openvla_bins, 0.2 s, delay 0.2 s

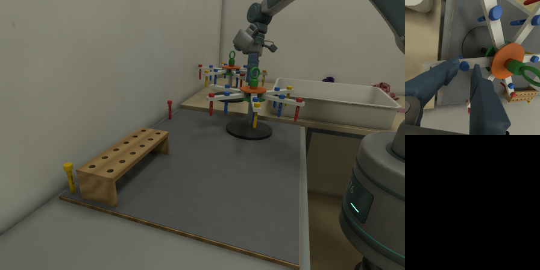R 191 -221 1034, -12 98 12, -33 7 -94, 28. Base. Camera 409, 3 -91 -41

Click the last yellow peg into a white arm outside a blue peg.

100 138 100 131 129 134 80 128 128 128
